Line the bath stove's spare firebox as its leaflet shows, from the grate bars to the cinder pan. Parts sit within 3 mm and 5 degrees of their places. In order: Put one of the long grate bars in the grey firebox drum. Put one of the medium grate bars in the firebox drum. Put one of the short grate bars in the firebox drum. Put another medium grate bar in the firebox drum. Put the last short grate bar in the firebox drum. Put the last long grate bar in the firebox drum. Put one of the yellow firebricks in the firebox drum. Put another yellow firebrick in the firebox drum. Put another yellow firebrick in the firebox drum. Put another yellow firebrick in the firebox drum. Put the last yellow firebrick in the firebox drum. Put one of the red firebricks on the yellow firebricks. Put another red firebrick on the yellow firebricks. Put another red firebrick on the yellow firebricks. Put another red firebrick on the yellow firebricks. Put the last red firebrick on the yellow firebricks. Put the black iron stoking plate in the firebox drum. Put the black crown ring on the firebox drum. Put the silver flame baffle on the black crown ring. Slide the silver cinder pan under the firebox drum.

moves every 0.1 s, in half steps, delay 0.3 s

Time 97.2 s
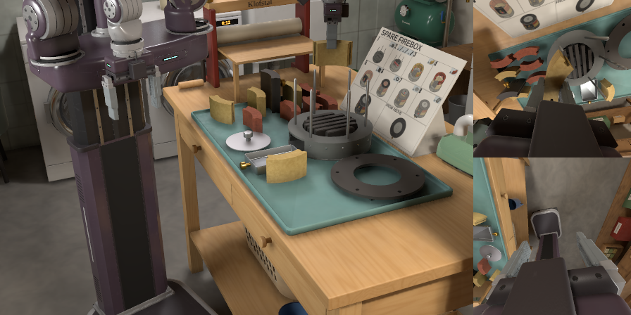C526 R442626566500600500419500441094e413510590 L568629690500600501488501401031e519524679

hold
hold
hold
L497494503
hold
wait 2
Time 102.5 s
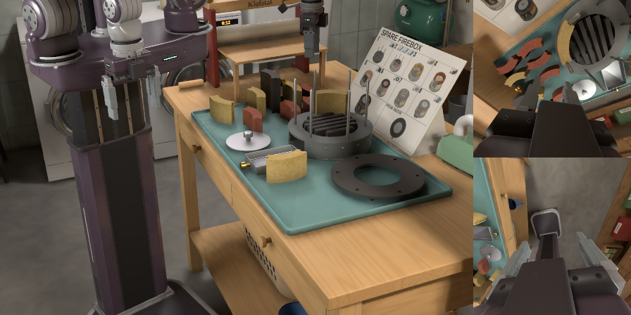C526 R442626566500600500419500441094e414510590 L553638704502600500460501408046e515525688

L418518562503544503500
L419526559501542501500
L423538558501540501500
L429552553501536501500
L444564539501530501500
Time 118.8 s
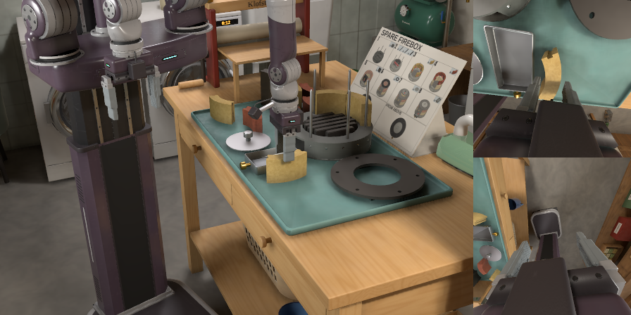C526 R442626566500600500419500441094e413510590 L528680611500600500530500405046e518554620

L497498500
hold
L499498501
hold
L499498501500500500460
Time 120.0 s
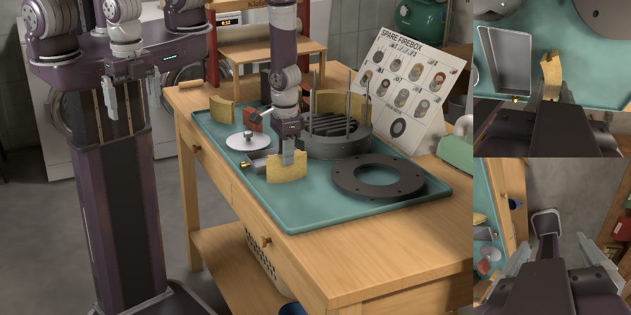C526 R442626566500600500419500441094e413510590 L528683611500600500530500404031e519557619

L500454500
L497436500
L499430501500498500500
L499434501500496500500
L499450501500496500500
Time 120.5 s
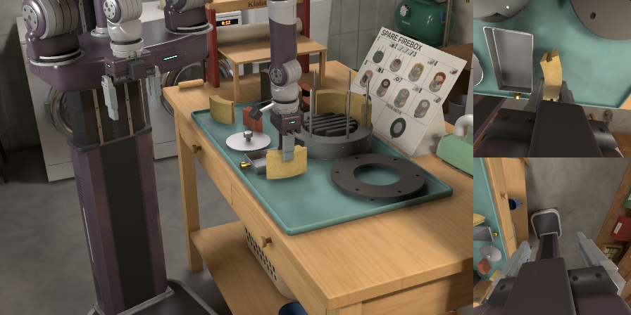C526 R442626566500600500419500441094e413510590 L528678611500600500530500405031e518553620

L500468500
L500484500500498500500
hold
L499496501
hold
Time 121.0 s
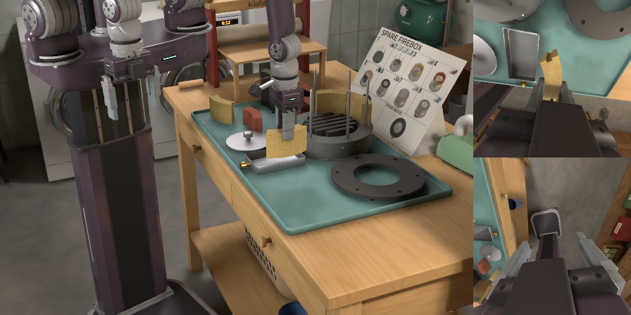C526 R442626566500600500419500441094e413510590 L528664611500600500532500405031e514540624

L499494501
L499484501
L499468501500498500500
L501444501500494500500
L505424506501492499500
L513410512501488499500
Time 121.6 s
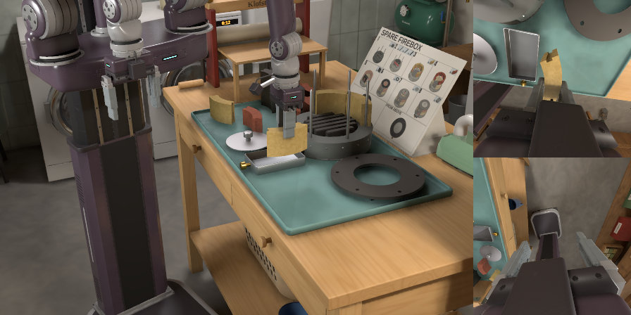C526 R442626566500600500419500441094e413510590 L528662611500600500533500406031e514539625

L523406517500486500500
L537412526500484500500
L552422534500480500500
L565442543500480500500
L575460551501480499500
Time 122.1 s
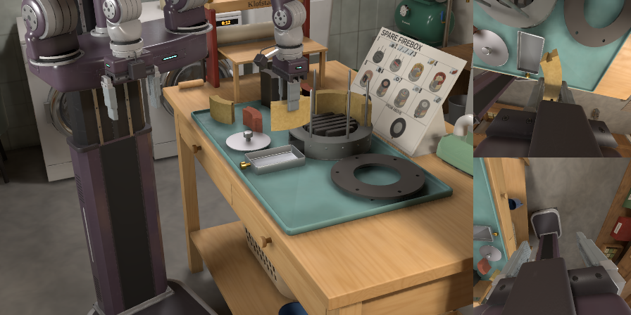C526 R442626566500600500419500441094e413510590 L531643613500600500541500409031e507524634

L579478556501480499500
L583488557500480497500
L582494559500480497500
L582496559501480499500
L582496559501482499500
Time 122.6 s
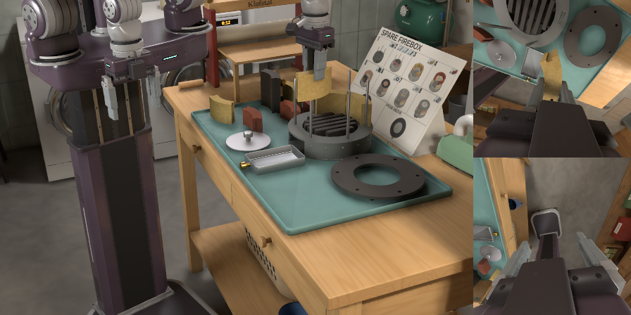C526 R442626566500600500419500441094e413510590 L549629625499600500557501418031e510519645

L582496559500484497500
L576496553500486497500
L567496548501490499500
L548496535501494499500
L529494520500496497500
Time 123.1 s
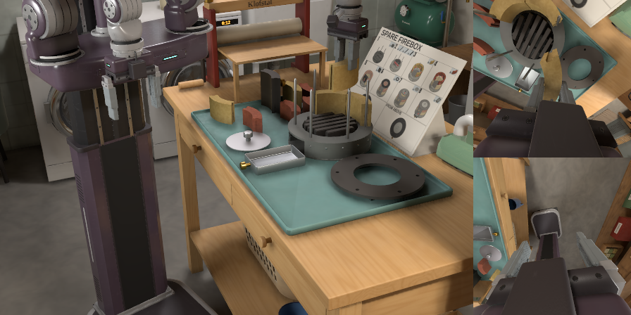C526 R442626566500600500419500441094e413510590 L572629641499600500570501429031e522526653

L511494509
hold
hold
hold
hold
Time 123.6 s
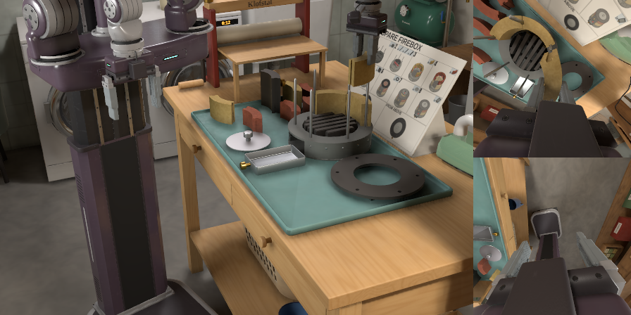C526 R442626566500600500419500441094e413510590 L584629649500600500574500433031e528532657

hold
hold
L494494500
hold
hold
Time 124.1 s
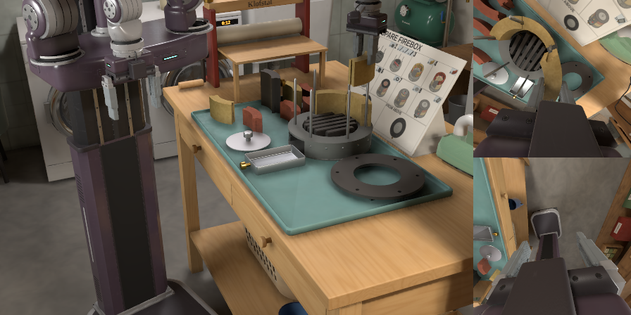C526 R442626566500600500419500441094e413510590 L584629649500600500574500433031e528532657

hold
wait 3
L494500500
L493508498501502499500
L494512500
L494514500
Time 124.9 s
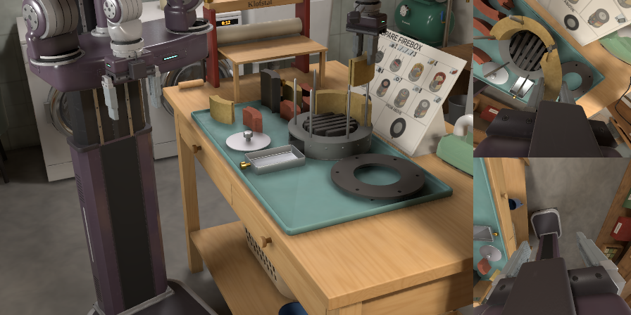C526 R442626566500600500419500441094e413510590 L584629649500600500574500433031e528532657

L496514501
L496518501
L496532501
L496548501
L497564500
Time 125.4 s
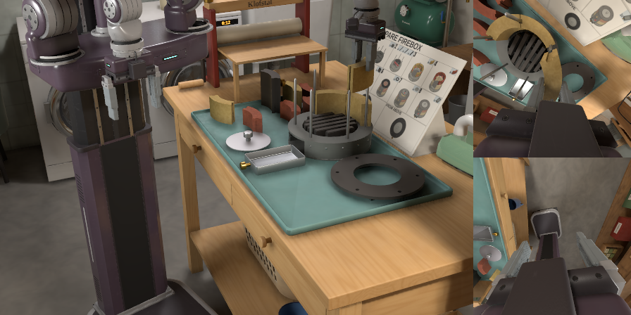C526 R442626566500600500419500441094e413510590 L584633648500600501574500433031e529534657

L497576500
L494582500
L494580500
L494568500
L494554500
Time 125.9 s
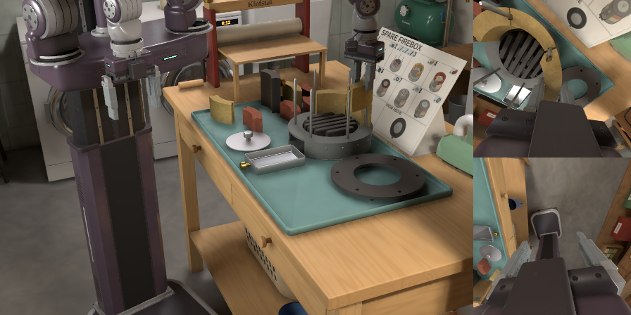C526 R442626566500600500419500441094e413510590 L584650648500600501574501433031e535544656

L494532500
L493514501
L493502501
L494498500
hold
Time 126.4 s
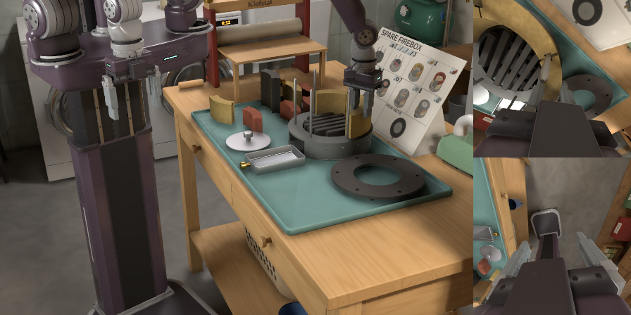C526 R442626566500600500419500441094e413510590 L584668648500600501574500433031e540557655

hold
L494500500500500500515
hold
hold
hold
hold
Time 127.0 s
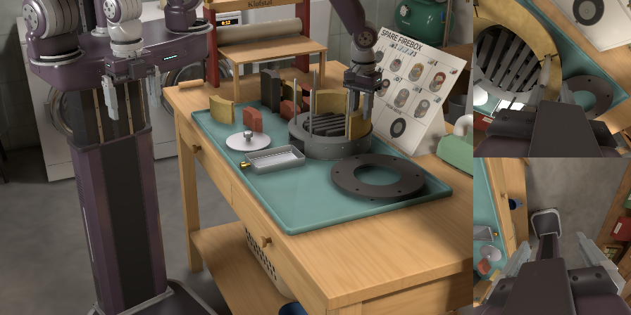C526 R442626566500600500419500441094e413510590 L584668648500600500574500433031e540558655

hold
L500482503
L500464503
L499440501
L497420500
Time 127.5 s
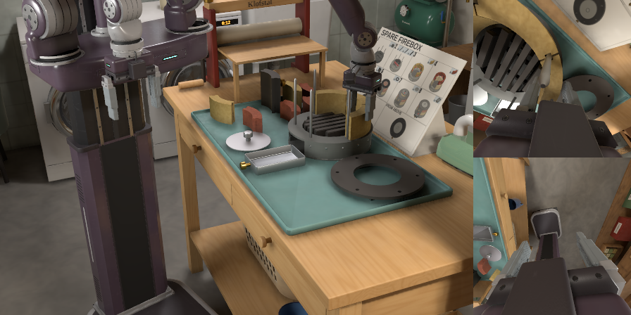C526 R442626566500600500419500441094e413510590 L584668648500600501574500433046e540558655

L497410500
L499414501
L499434501
L499458501
L497480500
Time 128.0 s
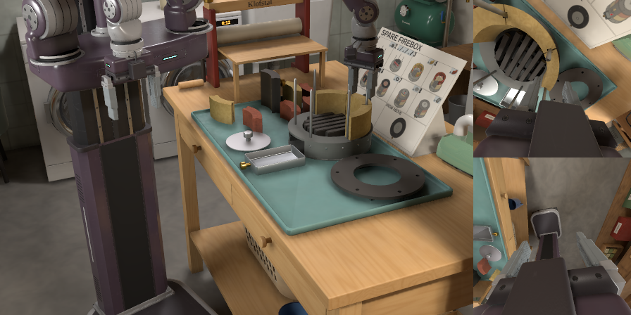C526 R442626566500600500419500441094e413510590 L584650649501600500574500433046e535545656

L497492500
hold
hold
hold
hold
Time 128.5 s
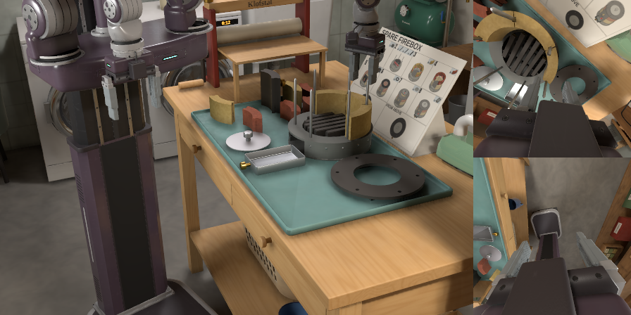C526 R442626566500600500419500441094e413510590 L584642649500600501574500433046e533539657

B501498505
B505493519
B509488536
B511485544
B510485540
B507490526
